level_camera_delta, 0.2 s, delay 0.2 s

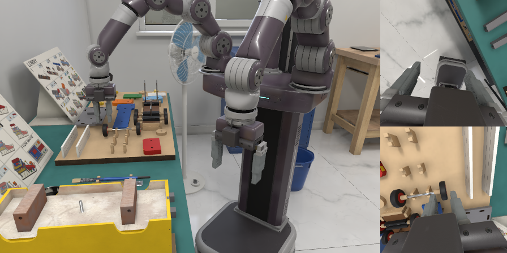R -305 388 966, 0 100 0, -99 0 -11, 29. L 110 359 582, 0 100 0, -79 0 62, 94. Base. Camera 483, 0 40 92, 100 -1 0

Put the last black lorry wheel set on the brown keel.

R500516500500500500500 L500500500500500500500 B500500500
